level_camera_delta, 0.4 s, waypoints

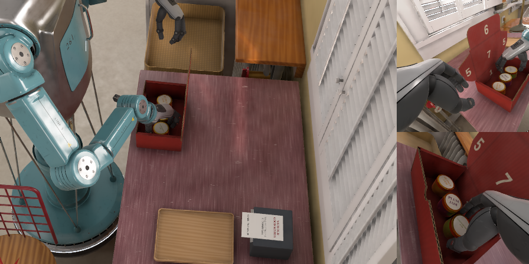R -32 1413 1035, 0 100 0, 81 0 58, 62, tips 15 8 124, 21 85 125, 4 86 125. L -22 1273 1293, -13 90 -41, -88 8 47, 26, tips 15 -27 124, 21 -67 126, 4 -67 126. Base. Camera 2224, 5 81 59, 100 -6 0

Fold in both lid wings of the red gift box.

R497423481507507504471t500516500i500485500m500485500 L526497491495485504501t500500500i500500500m500500500
